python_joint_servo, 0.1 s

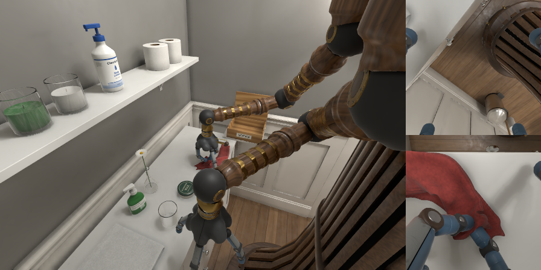R joints 70 43 -108 101 41 -86 -8, 546 -261 29, -1 0 -100, 66 75 0, 1, tips 0 -12 175, 115 0 177, 0 8 173, -124 0 174. L joints -91 59 134 139 -38 -90 29, 329 217 144, 0 0 -100, 0 -100 0, 195, tips 0 110 179, 110 0 179, 0 -110 179, -110 0 179. Torso joints 602. Base. Camera 212 499 789, 35 -74 -58, -91 -42 -1
right.servo_j([1.228, 0.744, -1.887, 1.757, 0.707, -1.504, -0.143])
right.gripper.move(0.001)
right.move_thumb(0.000, -0.012, 0.175)
right.move_index(0.115, 0.000, 0.177)
right.move_middle(0.000, 0.008, 0.173)
right.move_ring(-0.124, 0.000, 0.174)
left.servo_j([-1.595, 1.029, 2.335, 2.433, -0.666, -1.576, 0.514])
left.gripper.move(0.195)
left.move_thumb(0.000, 0.110, 0.179)
left.move_index(0.110, 0.000, 0.179)
left.move_middle(0.000, -0.110, 0.179)
left.move_ring(-0.110, 0.000, 0.179)
torso.move(0.602)
base.move(0.000, 0.000, 0.000)

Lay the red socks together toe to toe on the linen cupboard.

right.servo_j([1.183, 0.709, -1.856, 1.700, 0.676, -1.487, -0.095])
right.gripper.move(0.000)
right.move_thumb(0.000, -0.008, 0.173)
right.move_middle(0.000, 0.002, 0.169)
right.move_ring(-0.129, 0.000, 0.171)
